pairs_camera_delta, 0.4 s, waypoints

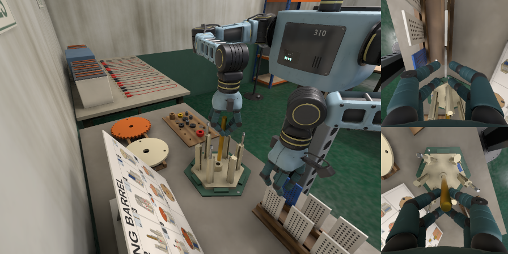R 106 9 609, 1 84 54, 100 -1 1, 9, tips 19 -12 130, 19 14 131, -19 5 128, -19 -5 128. L 228 146 497, 1 84 54, -87 28 -41, 14, tips 19 15 131, 19 -15 131, -19 -15 131, -19 15 131. Base. Camera 538, -1 -84 -54

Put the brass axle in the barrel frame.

R: position x=-1 y=+8 z=-3 rotation rx=-0.4 ry=+0.1 rz=+0.3 grip=-9 thumb thumb_x=+0 thumb_y=+18 thumb_z=-9 index index_x=+0 index_y=-29 index_z=-16 middle middle_x=+0 middle_y=-19 middle_z=-12 ring ring_x=+0 ring_y=+19 ring_z=-12 | L: position x=+0 y=-1 z=+0 rotation rx=-0.1 ry=+0.0 rz=+0.0 grip=+1 thumb thumb_x=+0 thumb_y=+0 thumb_z=+0 index index_x=+0 index_y=+0 index_z=+0 middle middle_x=+0 middle_y=+0 middle_z=+0 ring ring_x=+0 ring_y=+0 ring_z=+0
